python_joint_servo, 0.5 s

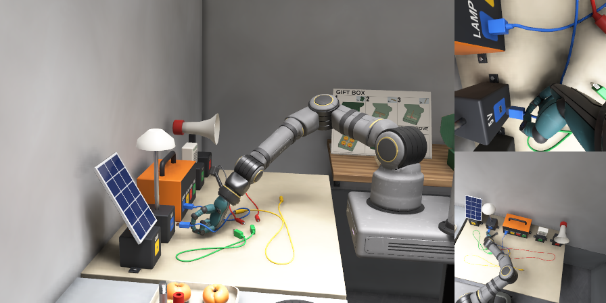R joints 49 75 68 106 72 -28 31, 595 114 37, 77 60 -21, -10 -21 -97, 0, tips 15 30 91, 16 44 93, 5 38 53. Torso joints 529. Base. Camera 338 1408 579, 12 -96 -25, -99 -13 1
arm.servo_j([0.847, 1.308, 1.179, 1.847, 1.255, -0.496, 0.537])
arm.gripper.move(0.000)
arm.move_thumb(0.015, 0.030, 0.091)
arm.move_index(0.016, 0.044, 0.093)
arm.move_middle(0.005, 0.038, 0.053)
torso.move(0.529)
base.move(0.000, 0.000, 0.000)

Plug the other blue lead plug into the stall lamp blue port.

arm.servo_j([0.817, 1.318, 1.174, 1.799, 1.253, -0.496, 0.540])
arm.move_thumb(0.017, 0.043, 0.084)
arm.move_index(0.019, 0.031, 0.083)
